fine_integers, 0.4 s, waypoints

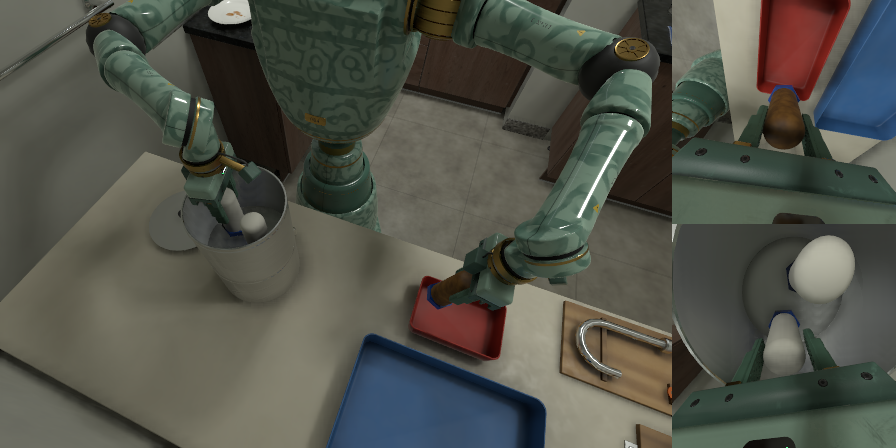R 497 -30 227, 0 0 -100, 97 25 0, 53. L 464 440 181, 0 -27 -96, 100 0 0, 45. Base. Camera 767 314 773, -49 -20 -85, -38 92 0
49704,-2991,22710,19179,24869,29,5289,46413,44003,18088,20766,20710,-2818,4476,0,0,0

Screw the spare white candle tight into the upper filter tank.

49640,-3037,22725,5756,30865,-3,5289,46403,44016,18136,20762,20705,-2823,3486,-4,-8,-2
